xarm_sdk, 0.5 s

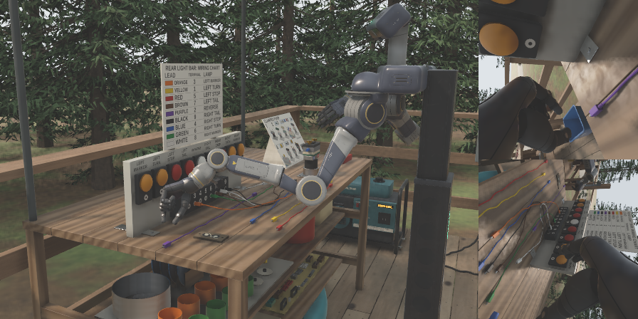R 400 -439 289, 71 0 -71, 0 100 0, 96, tips 15 -12 123, 21 106 124, 4 106 125, -13 107 122, -28 104 102. L 586 551 90, -4 60 -80, -100 -8 0, 13, tips 15 -27 125, 15 -66 126, 7 -44 74, -10 -40 66, -22 -39 60. Base. Camera -224 1652 556, 45 -87 -20, -89 -46 0
right.set_servo_cartesian([399.7, -439.3, 288.9, 179.9, 45.1, -180.0])
right.set_gripper_position(850)
right.move_thumb(15.0, -12.1, 123.1)
right.move_index(21.1, 105.7, 124.2)
right.move_middle(4.0, 106.3, 125.3)
right.move_ring(-12.5, 106.7, 121.6)
right.move_little(-28.1, 104.4, 102.2)
left.set_servo_cartesian([585.8, 551.0, 89.7, -179.8, 37.1, -85.4])
left.set_gripper_position(112)
left.move_thumb(15.3, -27.3, 124.7)
left.move_index(15.0, -66.2, 125.8)
left.move_middle(6.7, -43.6, 73.7)
left.move_ring(-10.0, -40.4, 66.0)
left.move_little(-21.5, -39.1, 59.7)
base.move(0.0, 0.0, 0.0)

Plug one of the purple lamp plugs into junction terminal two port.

right.set_servo_cartesian([399.7, -438.6, 289.2, 180.0, 45.1, -179.9])
right.move_thumb(14.9, -12.0, 123.1)
right.move_index(21.1, 105.6, 124.2)
right.move_ring(-12.6, 106.7, 121.6)
left.set_servo_cartesian([596.1, 545.5, 29.3, -180.0, 51.3, -88.2])
left.move_thumb(15.0, -28.0, 124.6)
left.move_index(14.9, -65.2, 125.8)
left.move_middle(6.6, -43.7, 73.9)
left.move_ring(-10.0, -39.8, 66.3)
left.move_little(-21.0, -39.3, 59.0)
